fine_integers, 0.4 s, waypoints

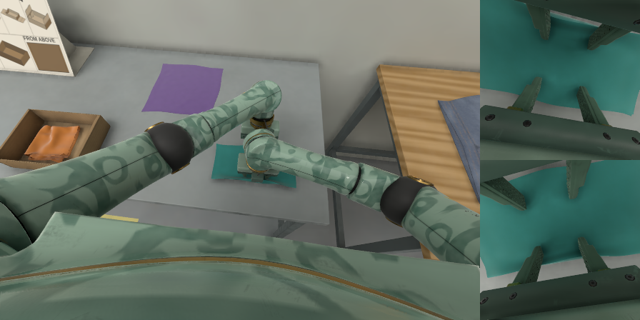R 375 -13 795, 14 1 -99, 3 -100 0, 59. L 456 -9 796, -25 0 -97, -1 100 0, 60. Base. Head 7 63. Camera 112 7 1400, 45 5 -89, 12 -99 0
37501,-1262,79502,-31292,-397,-2267,5913,45573,-891,79628,123,-28904,19,6043,0,0,0,1200,10994

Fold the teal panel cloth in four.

37536,-1276,79080,-31262,-393,-2235,5511,45441,-886,79207,106,-28914,102,5443,0,-36,0,1136,10987
